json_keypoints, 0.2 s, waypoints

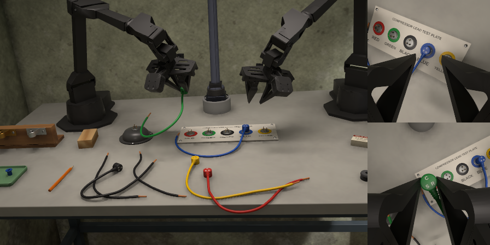R 226 -85 153, -45 22 -87, 41 91 2, 21. L 237 129 111, -28 -33 -90, -35 91 -23, 36. Camera 1382 81 511, -92 -14 -37, -11 99 -9
{"right": {"points": [279.7, -111.7, 257.4, 217.4, -103.9, 153.1, 234.2, -66.4, 153.9]}, "left": {"points": [271.0, 169.5, 218.9, 226.9, 154.9, 104.8, 246.7, 104.0, 117.4]}}

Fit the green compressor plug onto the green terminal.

{"right": {"points": [280.4, -69.1, 246.2, 219.6, -61.8, 141.8, 230.2, -32.6, 142.3]}, "left": {"points": [259.2, 198.9, 231.7, 224.6, 175.1, 115.9, 245.6, 126.1, 133.2]}}
